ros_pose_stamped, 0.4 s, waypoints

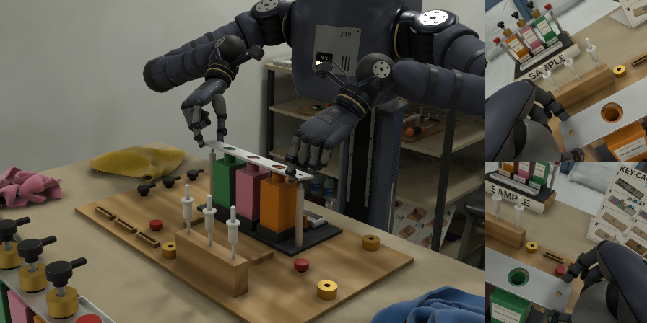R 520 -65 963, 20 32 -93, 97 -17 15, 22, tips 15 21 124, 16 72 125, 6 45 63, -10 43 56, -22 41 51. L 566 193 963, 11 -19 -97, -97 17 -15, 22, tips 15 -22 124, 15 -72 125, 6 -45 62, -10 -43 56, -22 -42 51. Base. Camera 1445 732 1371, -74 -57 -35, -61 79 0
right_pose: {position: {x: 0.5197, y: -0.0646, z: 0.9629}, orientation: {x: -0.743, y: -0.641, z: -0.183, w: 0.058}}
right_gripper: {position: 0.0223}
right_thumb: {thumb_x: 0.0153, thumb_y: 0.0209, thumb_z: 0.1243}
right_index: {index_x: 0.0156, index_y: 0.0717, index_z: 0.1251}
right_middle: {middle_x: 0.0062, middle_y: 0.0446, middle_z: 0.0630}
right_ring: {ring_x: -0.0101, ring_y: 0.0433, ring_z: 0.0558}
right_little: {little_x: -0.0218, little_y: 0.0414, little_z: 0.0511}
left_pose: {position: {x: 0.5664, y: 0.1932, z: 0.9632}, orientation: {x: 0.635, y: -0.764, z: 0.111, w: 0.018}}
left_gripper: {position: 0.0223}
left_thumb: {thumb_x: 0.0151, thumb_y: -0.0215, thumb_z: 0.1241}
left_index: {index_x: 0.0152, index_y: -0.0723, index_z: 0.1251}
left_middle: {middle_x: 0.0060, middle_y: -0.0453, middle_z: 0.0623}
left_ring: {ring_x: -0.0101, ring_y: -0.0431, ring_z: 0.0558}
left_little: {little_x: -0.0220, little_y: -0.0415, little_z: 0.0507}
base: {forward: 0.0000, left: 0.0000, turn_left: 0.000}

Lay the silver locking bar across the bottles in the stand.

right_pose: {position: {x: 0.5204, y: -0.0651, z: 0.9599}, orientation: {x: -0.746, y: -0.640, z: -0.167, w: 0.076}}
right_gripper: {position: 0.0071}
right_thumb: {thumb_x: 0.0172, thumb_y: 0.0461, thumb_z: 0.1174}
right_index: {index_x: 0.0187, index_y: 0.0462, index_z: 0.1173}
right_middle: {middle_x: 0.0062, middle_y: 0.0447, middle_z: 0.0630}
right_ring: {ring_x: -0.0102, ring_y: 0.0436, ring_z: 0.0555}
right_little: {little_x: -0.0214, little_y: 0.0414, little_z: 0.0511}
left_pose: {position: {x: 0.5675, y: 0.1935, z: 0.9594}, orientation: {x: 0.636, y: -0.765, z: 0.092, w: 0.037}}
left_gripper: {position: 0.0072}
left_thumb: {thumb_x: 0.0171, thumb_y: -0.0474, thumb_z: 0.1170}
left_index: {index_x: 0.0183, index_y: -0.0475, index_z: 0.1181}
left_ring: {ring_x: -0.0102, ring_y: -0.0434, ring_z: 0.0558}
left_little: {little_x: -0.0216, little_y: -0.0415, little_z: 0.0506}
